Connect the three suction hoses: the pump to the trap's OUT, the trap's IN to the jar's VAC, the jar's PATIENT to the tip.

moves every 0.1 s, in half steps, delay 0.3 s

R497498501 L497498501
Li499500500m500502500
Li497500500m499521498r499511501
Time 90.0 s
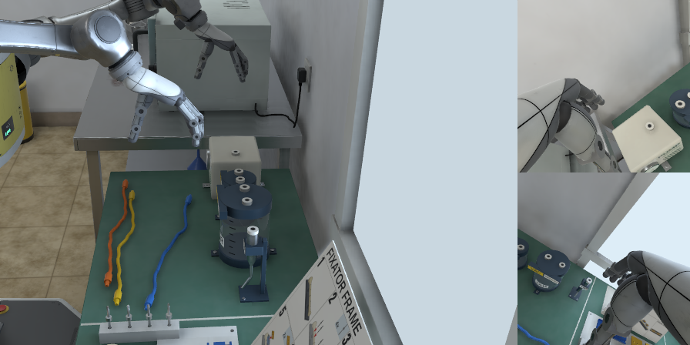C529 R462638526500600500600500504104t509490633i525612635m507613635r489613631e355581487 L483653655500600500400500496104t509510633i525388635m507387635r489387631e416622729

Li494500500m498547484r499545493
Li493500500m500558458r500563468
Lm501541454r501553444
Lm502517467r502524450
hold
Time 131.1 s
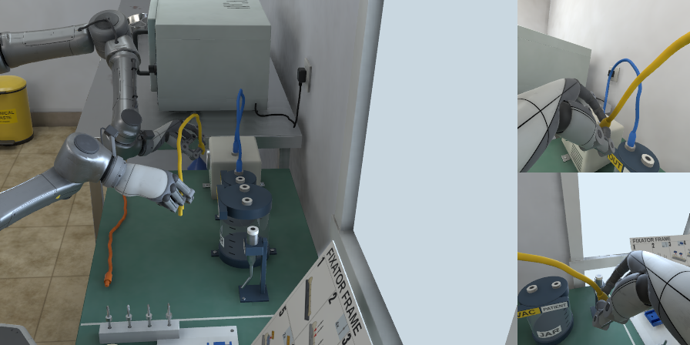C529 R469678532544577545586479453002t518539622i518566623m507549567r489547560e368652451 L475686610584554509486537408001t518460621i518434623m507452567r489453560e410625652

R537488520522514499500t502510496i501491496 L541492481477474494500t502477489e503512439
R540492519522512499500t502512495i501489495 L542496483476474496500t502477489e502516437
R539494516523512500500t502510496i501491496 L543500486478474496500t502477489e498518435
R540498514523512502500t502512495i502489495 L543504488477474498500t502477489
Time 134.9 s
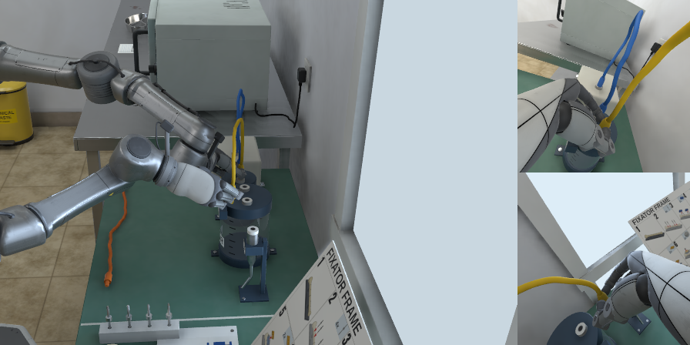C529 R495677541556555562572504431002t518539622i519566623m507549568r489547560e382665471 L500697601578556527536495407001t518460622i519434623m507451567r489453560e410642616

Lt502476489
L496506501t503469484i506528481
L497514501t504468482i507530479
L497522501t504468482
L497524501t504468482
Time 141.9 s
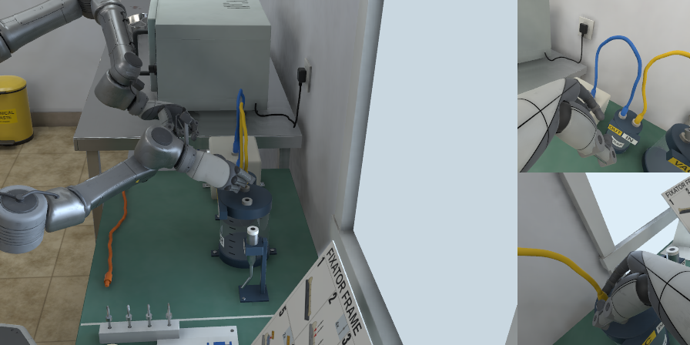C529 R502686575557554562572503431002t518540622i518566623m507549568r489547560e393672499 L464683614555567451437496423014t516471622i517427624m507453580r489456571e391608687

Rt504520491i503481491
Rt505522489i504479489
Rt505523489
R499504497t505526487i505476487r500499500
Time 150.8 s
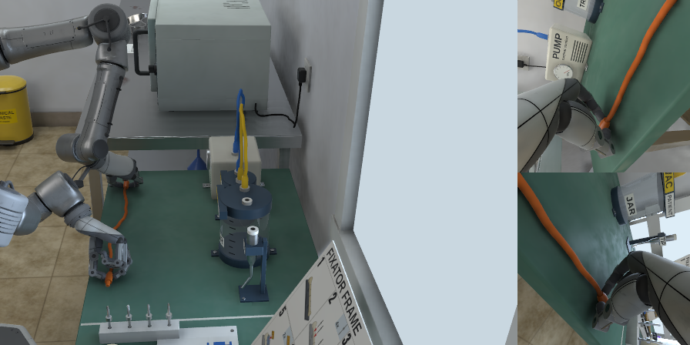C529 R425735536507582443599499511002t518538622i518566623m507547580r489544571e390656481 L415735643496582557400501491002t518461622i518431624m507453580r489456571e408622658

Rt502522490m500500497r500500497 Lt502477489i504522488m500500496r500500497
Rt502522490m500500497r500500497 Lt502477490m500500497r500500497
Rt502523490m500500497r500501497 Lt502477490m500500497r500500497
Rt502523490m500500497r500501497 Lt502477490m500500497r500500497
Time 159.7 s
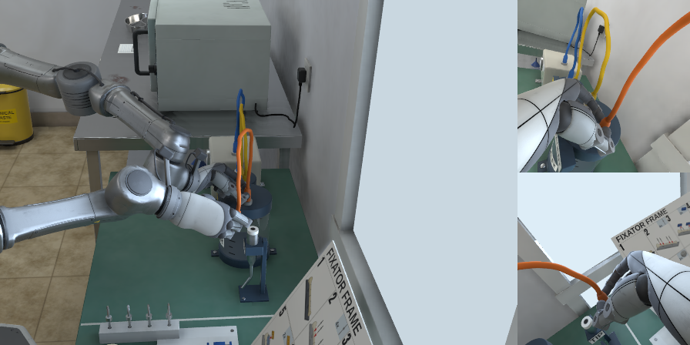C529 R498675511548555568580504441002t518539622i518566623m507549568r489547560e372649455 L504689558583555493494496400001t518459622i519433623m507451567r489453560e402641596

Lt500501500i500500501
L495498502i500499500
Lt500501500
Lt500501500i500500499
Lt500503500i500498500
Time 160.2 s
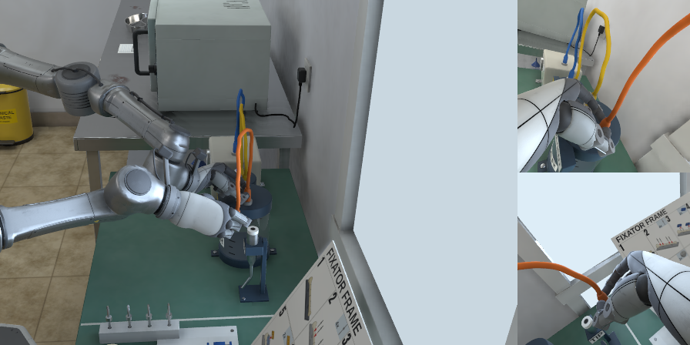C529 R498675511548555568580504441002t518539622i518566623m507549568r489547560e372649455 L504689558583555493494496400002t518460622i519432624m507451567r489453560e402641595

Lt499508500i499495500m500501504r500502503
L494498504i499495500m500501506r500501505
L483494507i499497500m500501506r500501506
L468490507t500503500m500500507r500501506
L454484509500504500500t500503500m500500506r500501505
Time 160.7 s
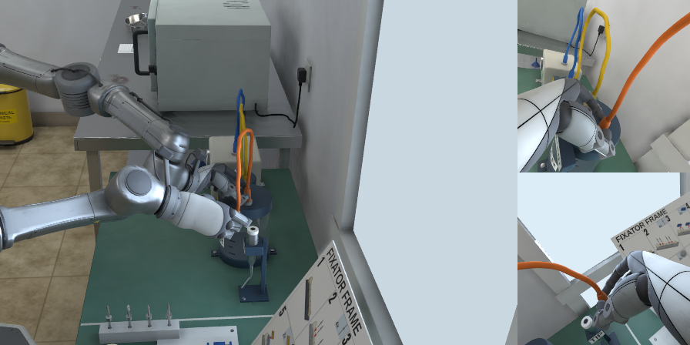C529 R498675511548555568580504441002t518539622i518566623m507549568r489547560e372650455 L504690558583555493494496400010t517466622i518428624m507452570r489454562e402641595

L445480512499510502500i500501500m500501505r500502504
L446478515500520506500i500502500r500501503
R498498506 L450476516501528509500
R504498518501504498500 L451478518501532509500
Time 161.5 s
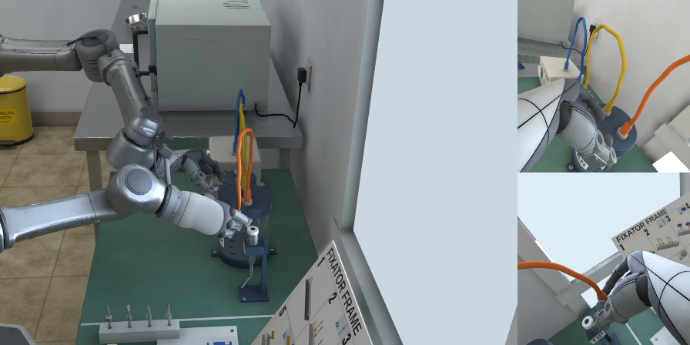C529 R499675514549555568579504439002t518539622i518566623m507549568r489547560e374652457 L485683561576559474470496405014t516471622i518428624m507453580r489456571e410625626

R519514547499510496500t501511495e530526547 L457486531505534508500
R512522532501508498500t501510496i502491496e522526538 L459490532506532506500
R505524517501506498500t501510496e512526526 L463492531504528506500
R500514506t501510496e505518515 L476494519501518504500e494500547
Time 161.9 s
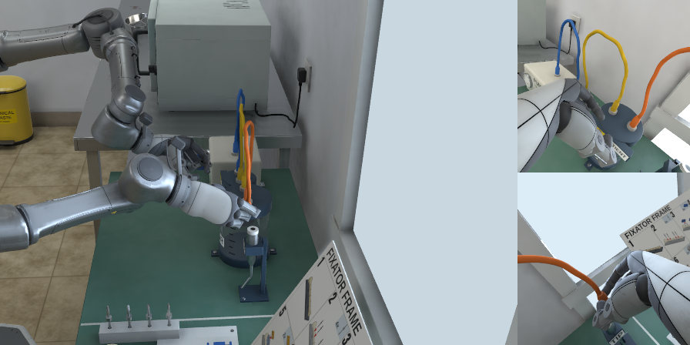C529 R505676524556553564574502433002t518539622i519565623m507549568r489547560e381657467 L475680566563564457447496415014t516471622i518428624m507453580r489456571e409617644

R499504504t501510496
hold
hold
hold
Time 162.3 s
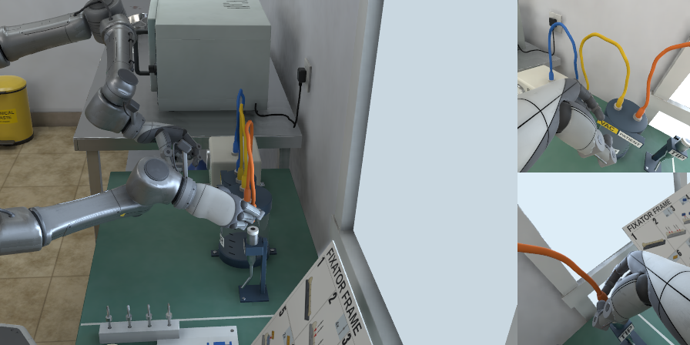C529 R506680528558553562572502430002t518539622i519565623m507549568r489547560e382661469 L469679570554567449434496425014t516471622i518428624m507453580r489456571e408615654

hold
L497498501
L498500499
hold
hold
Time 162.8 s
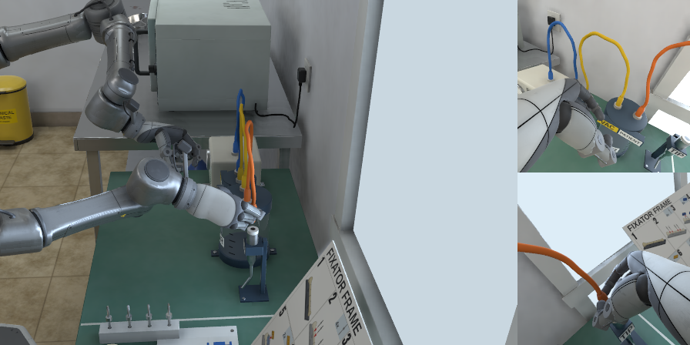C529 R507680528558553562572502430002t518539622i519565623m507549568r489547560e382661469 L469679570553568449434496425014t516471622i518428624m507453580r489456571e407615654

hold
R497504501499500502500
R497508501499500504500
R499510502497498503500
R499510502
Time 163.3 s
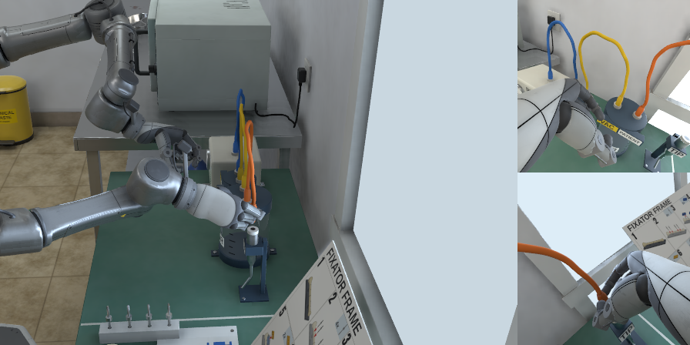C529 R507680527558553562572502430002t518539622i519565623m507549568r489547560e382661469 L469679570553568449434496425014t516471622i518428624m507453580r489456571e408616654

R497510501499500502500
R497508501
R497506501
R497506503
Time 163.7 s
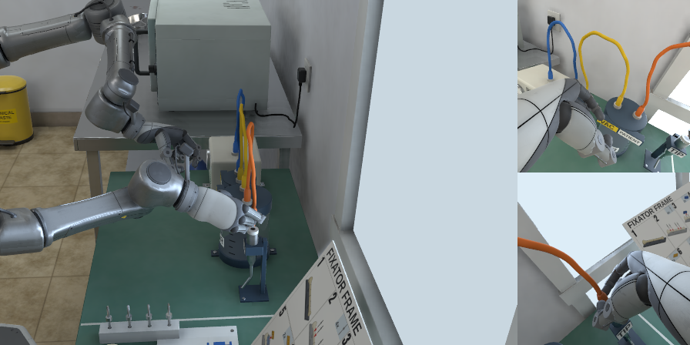C529 R507683527557555562572502431002t518539622i519565623m507549568r489547560e382661470 L469679570553568449434496425014t516471622i518428624m507453580r489456571e408616654

R497506503
R497506501
Rt502511496i501490496
Rt502514495i502488495
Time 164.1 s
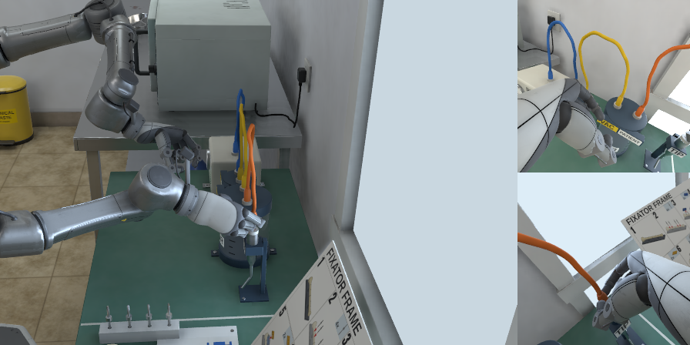C529 R507685527556555561572503431002t518539622i519565623m507549568r489547560e382662470 L469679570553568449434496425014t516471622i518428624m507453580r489456571e408616654

Rt502516493i502486493
Rt503519492i503483492
Rt503521490i503481490
R499504502t504527487i505476486
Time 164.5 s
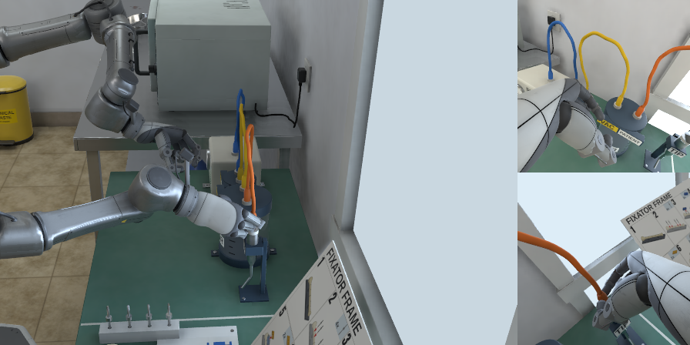C529 R507686527557555562572503431002t518539622i519565623m507549568r489547560e382663470 L469679570553568449434496425014t516471622i518428624m507453580r489456571e408616654

R499512502t504531483i504472482
R497520501t505532483
R498526499t505532482
R498526499t505532482i506471481 L499498502
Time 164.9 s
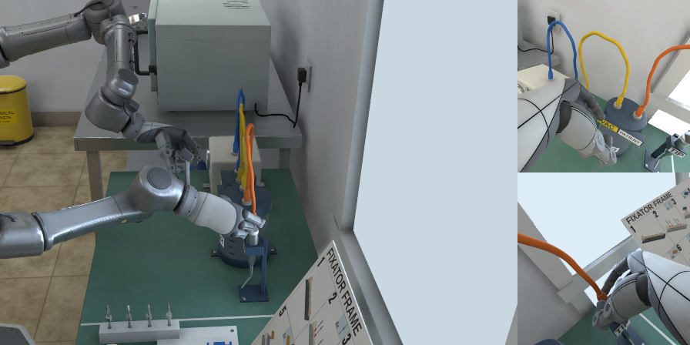C529 R507686527557555561572503431002t518539622i519565623m507549568r489547560e382663471 L469679570553568449434496425014t516471622i518428624m507453580r489456571e408616654

R501530498t505532482
R503532499t504531483i506471480
R501532498t504531483
R498522499t504531483
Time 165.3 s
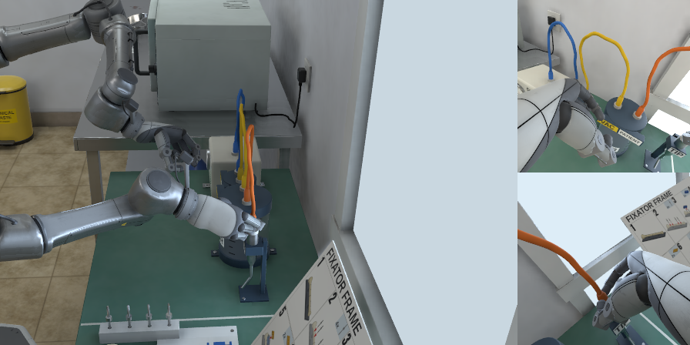C529 R507687528557554562572502431001t518540621i520565623m507549568r489547560e382665471 L468679570553567449434496425014t516471622i518428624m507453580r489456571e408616654

R498512499t504531484e503498503
R496502501t504531484e503490499
R495496502t504531483
R495492502t504531483
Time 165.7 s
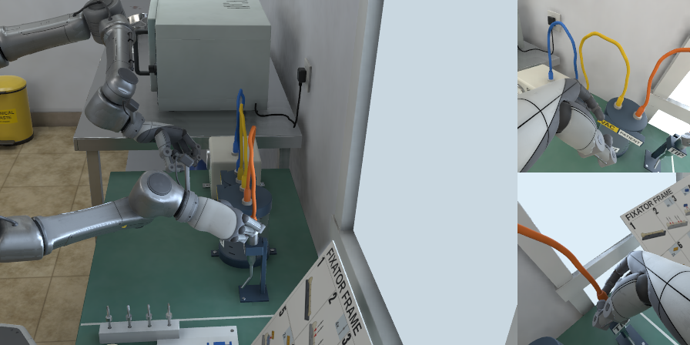C529 R507688528557555562572502431001t518540621i519565623m507549568r489547560e382665471 L469679570553567449434496425014t516471622i518428624m507453580r489456571e408616654

Rt504531483
R493492502t504531483
Rt504531483
Rt504531483
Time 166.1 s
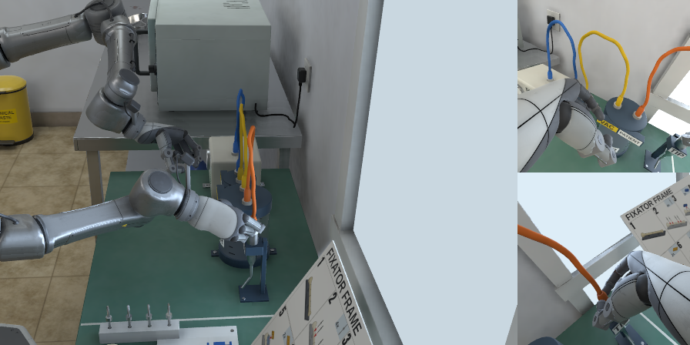C529 R507688528556555561572503431001t518540622i519565623m507549568r489547560e382664470 L469679570553568449434496425014t516471622i518428624m507453580r489456571e408616654

Rt503524488i505476486
R495496502t501509497i502491496
R497498503t500499500i499500500
Ri500501500
Rt500499500
Rt500499500i500500499
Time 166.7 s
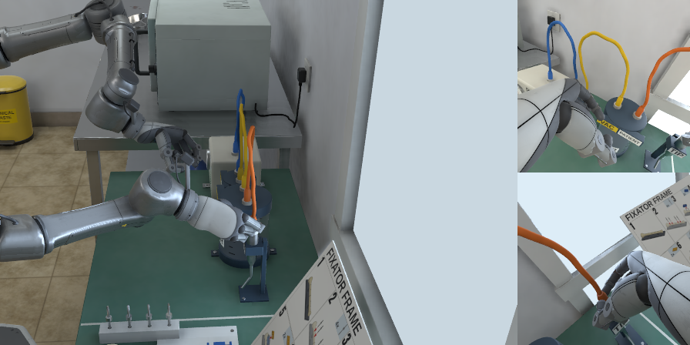C529 R507688527557555561572503431002t518539622i519566623m507549568r489547560e382664470 L469679570553568449434496425014t516471622i518428624m507453580r489456571e407616654

R497500501t500497500i500502500
Rt499492500i499505500m500499504r500499503
R496498499t499493500i499505500m500498507r500499505
R488494491t499496500i499503500m500498508r500499506
R480490480t500497500m500500507r500499506
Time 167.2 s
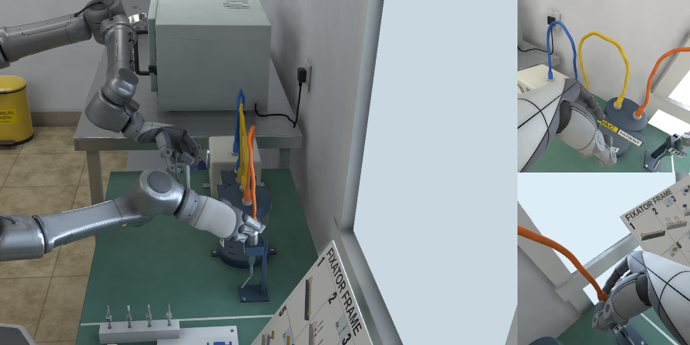C529 R507688528556555561572503431006t517536622i518569623m507549568r489547560e382664470 L469679570553568449434496425014t516471622i518428624m507453580r489456571e408616654

R467484469497498501500i500499500m500500505r500499505
R455476458497498503500r500498504
R442466454494494506500m500500502e462454442
R433460457488490510500e460434441
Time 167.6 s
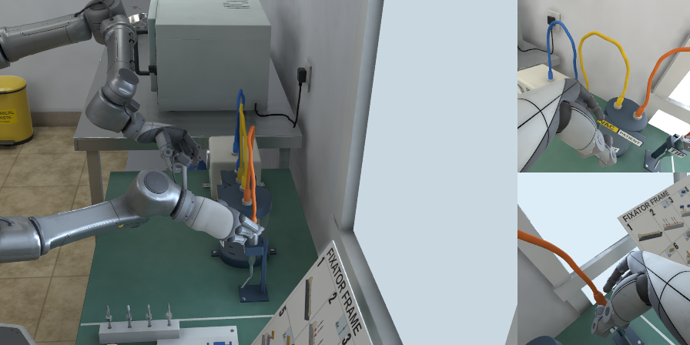C529 R504687524556556561572503431014t516530622i518573623m507547577r489545568e379663465 L469679570553568449434496425014t516471622i518428624m507453580r489456571e407616654

R424456468485488512500r500500501e461430448
R421456482485488512500e462434457
R426462493488490510500e468440465
R434470500490492511500
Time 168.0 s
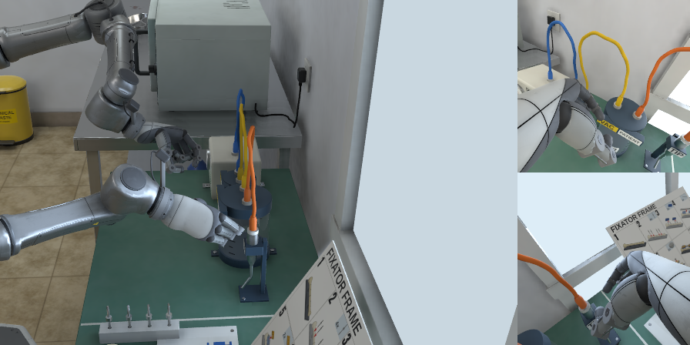C529 R493681516552561560575502433014t516529622i518572623m507547580r489543571e372654455 L469679570553568449434496425014t516471622i518428624m507453580r489456571e408616654

R444476508490492509500
R454478509491492507500
R472488507
hold
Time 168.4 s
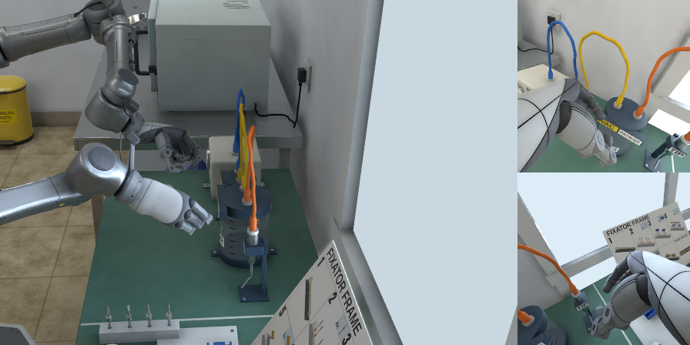C529 R475674513542570557579502439014t516529622i518572623m507547580r489543571e362640445 L469679570553568449434496425014t516471622i518428624m507453580r489456571e408616654

hold
hold
hold
hold
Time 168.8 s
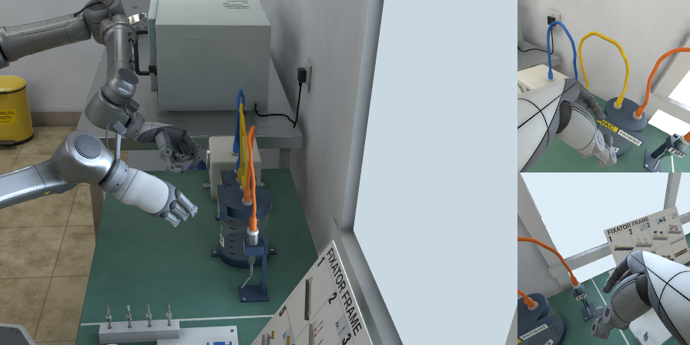C529 R470672513539573556581502441014t516529622i518572623m507547580r489543571e360638444 L469679570553568449434496425014t516471622i518428624m507453580r489456571e408616654

hold
hold
hold
hold
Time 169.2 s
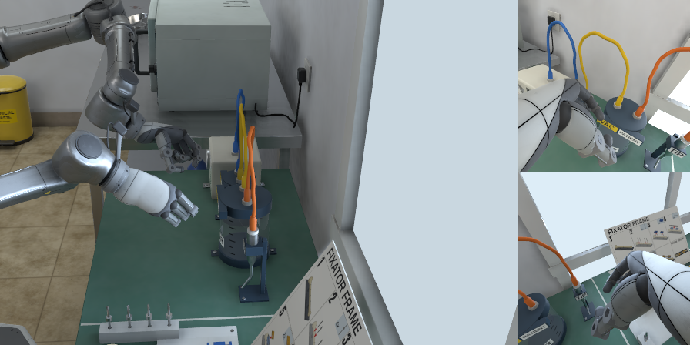C529 R471672514539573556581503441014t516529622i518572623m507547580r489543571e360638444 L469679570553568449434496425014t516471622i518428624m507453580r489456571e408616654

hold
hold
hold
hold
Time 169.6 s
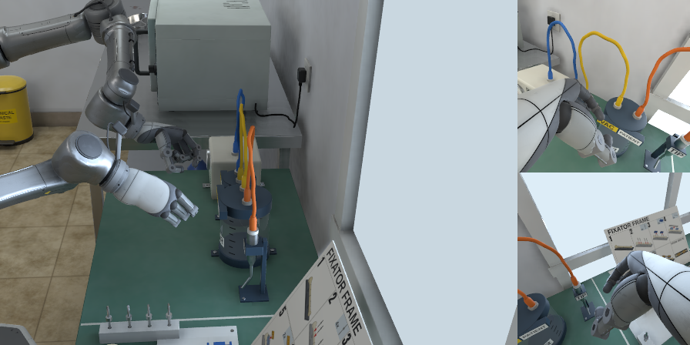C529 R471672514539573556581503441014t516529622i518572623m507547580r489543571e360638444 L469679570553568449434496425014t516471622i518428624m507453580r489456571e408616654

done
